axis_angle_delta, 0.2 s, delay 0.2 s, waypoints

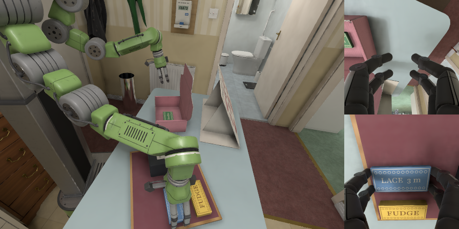R 489 -468 23, 0 0 -100, -12 99 0, 106, tips 18 -63 147, 18 60 147, -18 60 146, -18 -62 146. L 499 220 139, 26 0 -96, 0 100 0, 34, tips 18 25 146, 18 -25 146, -18 -25 147, -18 25 147. Base. Camera 428 -687 553, 12 79 -61, 99 -10 6

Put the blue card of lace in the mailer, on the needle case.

right position: 0.0 0.0 3.4; rotation: 0.26 -0.43 -0.86 0.8; gripper: 9.0; thumb: 0.0 1.3 0.2; index: 0.0 -2.1 0.2; middle: 0.0 -2.3 0.2; ring: 0.0 2.6 0.2
left position: 0.0 -0.1 0.0; gripper: 3.3; thumb: 0.0 0.0 0.0; index: 0.0 0.0 0.0; middle: 0.0 0.0 0.0; ring: 0.0 0.0 0.0
base: 0.0 0.0 0.0
